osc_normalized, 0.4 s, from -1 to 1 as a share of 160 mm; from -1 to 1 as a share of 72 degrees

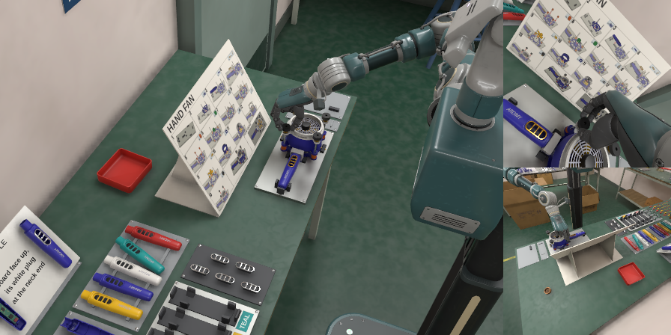R 468 -315 854, 0 0 -100, 99 11 0, 16, tips 15 31 124, 24 63 126, 6 62 125, -10 40 60, -21 39 54. Base. Camera 181 906 1963, 21 -66 -72, -94 -35 5

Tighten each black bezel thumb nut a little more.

[0.001, 0.001, -0.002, -0.002, -0.004, -0.252, 0.98, 0.000, 0.000, 0.000, 0.000, 0.000, 0.000, 0.000, 0.000, 0.000, 0.000, 0.003, -0.010, -0.004, 0.003, -0.012, 0.000, 0.000, 0.000]
